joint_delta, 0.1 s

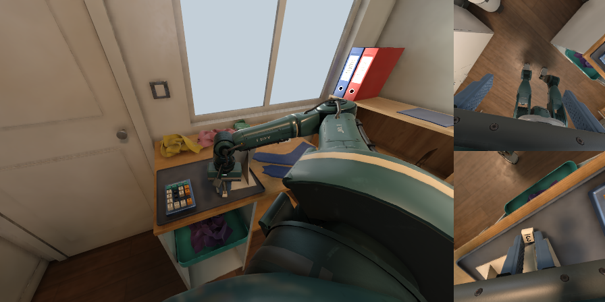R joints 98 79 -115 125 -99 75 -86, 341 -334 52, 0 0 -100, 73 68 0, 18. L joints 137 42 -109 107 -53 94 -119, 380 170 335, 0 0 -100, 0 -100 0, 110. Torso joints 461. Base. Head -48 36. Camera 87 -65 504, 54 -60 -59, -74 -67 0

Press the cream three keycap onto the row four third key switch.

R542410499468551511490497 B500500500
